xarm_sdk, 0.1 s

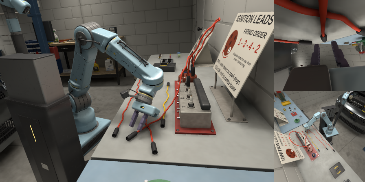R -95 -442 41, -65 19 -74, -26 -97 -1, 30. Base. Camera -602 -761 409, 81 46 -37, 46 -88 -9
arm.set_servo_cartesian([-95.0, -441.6, 40.6, -179.0, 42.3, -14.5])
arm.set_gripper_position(354)
base.move(0.0, 0.0, 0.0)

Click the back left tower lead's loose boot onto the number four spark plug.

arm.set_servo_cartesian([-106.0, -441.1, 25.2, -179.3, 42.3, -14.6])
base.move(-0.2, -0.1, 0.0)
